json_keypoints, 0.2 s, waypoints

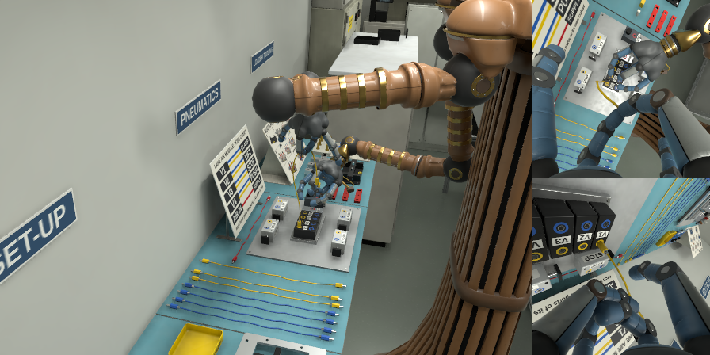R 509 -198 167, 44 70 -57, 29 49 82, 0, tips 0 21 146, 29 1 179, 0 -23 109, -29 1 179. L 508 -143 393, 0 -38 -92, -33 -87 36, 0, tips 0 7 164, 115 0 177, 0 -7 163, -116 0 177. Base. Camera 252 1447 1071, 22 -87 -44, -97 -26 2
{"right": {"points": [455.7, -281.7, 234.5, 506.0, -203.1, 158.4, 511.8, -193.4, 174.9], "thumb": [0.0, 21.4, 145.5], "index": [29.4, 0.5, 179.0], "middle": [0.0, -22.6, 109.2], "ring": [-29.4, 0.5, 179.1]}, "left": {"points": [507.9, -97.3, 504.1, 504.7, -151.8, 396.8, 511.3, -134.3, 389.6], "thumb": [0.0, 7.4, 163.9], "index": [115.5, 0.0, 177.0], "middle": [-0.1, -6.7, 163.4], "ring": [-115.9, 0.0, 177.0]}, "base": [0.0, 0.0, 0.000]}

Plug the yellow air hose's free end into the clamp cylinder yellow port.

{"right": {"points": [454.1, -286.2, 276.0, 504.2, -206.8, 200.6, 509.9, -197.2, 217.2], "thumb": [0.0, 36.9, 118.6], "index": [29.9, 0.7, 179.2], "middle": [0.0, -25.6, 112.3], "ring": [-29.5, 1.2, 179.5]}, "left": {"points": [506.7, -96.2, 503.4, 503.5, -150.7, 396.0, 510.2, -133.1, 388.8], "thumb": [0.0, -13.4, 143.4], "index": [115.8, 0.0, 176.6], "middle": [0.0, 23.3, 131.3], "ring": [-115.8, 0.0, 177.0]}, "base": [-0.1, 0.0, 0.000]}
